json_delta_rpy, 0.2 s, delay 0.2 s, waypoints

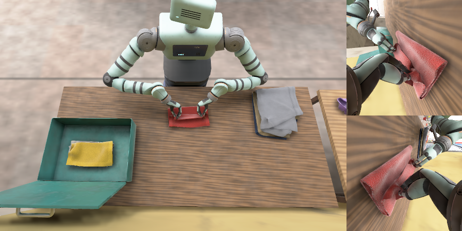R 428 -75 46, 68 4 -73, -6 100 0, 0, tips 11 35 104, 15 48 103, 1 46 107. L 417 89 47, 67 4 -74, -6 100 0, 0, tips 13 -34 104, 18 -46 105, 3 -43 105. Base. Camera 808 -77 1135, -33 -1 -94, -1 100 -1

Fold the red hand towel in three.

{"right": {"position": {"x": -8.0, "y": -2.1, "z": -4.0}, "rotation": {"roll": 0.3, "pitch": 1.3, "yaw": -0.3}, "thumb": {"thumb_x": 6.6, "thumb_y": 31.0, "thumb_z": -18.5}, "index": {"index_x": 1.6, "index_y": -15.1, "index_z": -7.3}, "middle": {"middle_x": 3.0, "middle_y": -14.1, "middle_z": -7.8}}, "left": {"position": {"x": -12.0, "y": -0.1, "z": -4.0}, "rotation": {"roll": 0.0, "pitch": 0.9, "yaw": 0.2}, "thumb": {"thumb_x": 5.3, "thumb_y": -32.5, "thumb_z": -19.4}, "index": {"index_x": -1.8, "index_y": 22.7, "index_z": -12.3}, "middle": {"middle_x": 1.7, "middle_y": 11.7, "middle_z": -7.3}}, "base": {"forward": 0.2, "left": 0.9, "turn_left": 0.0}}
